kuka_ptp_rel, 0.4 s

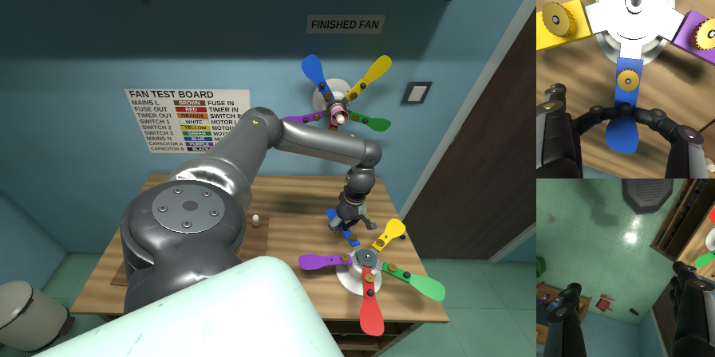R joints -37 143 47 102 -76 38 54, 522 -270 453, 0 0 -100, 0 100 0, 126, tips 0 -75 145, 23 74 147, 0 74 147, -23 74 147. L joints 74 57 -91 85 -72 -9 114, 537 392 111, 4 0 -100, -100 6 -4, 16, tips 0 19 129, 23 -87 141, 0 -15 131, -23 -88 141. Torso joints 870. Base. Head 64 42. Camera 93 76 783, 32 66 -67, 90 -44 0

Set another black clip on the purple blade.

R: PTP_REL {A1 0.04, A2 -0.01, A3 0.02, A4 0.05, A5 -0.02, A6 0.01, A7 0.04}
L: PTP_REL {A1 -0.96, A2 12.76, A3 1.65, A4 11.41, A5 -0.89, A6 -1.02, A7 0.86}
L: GRIP(29.8)
L: SET_thumb({thumb_x 0.0, thumb_y 2.9, thumb_z 0.0})
L: SET_index({index_x 0.0, index_y -14.2, index_z -9.8})
L: SET_middle({middle_x 0.0, middle_y -7.4, middle_z -0.4})
L: SET_ring({ring_x 0.0, ring_y -11.6, ring_z -9.2})
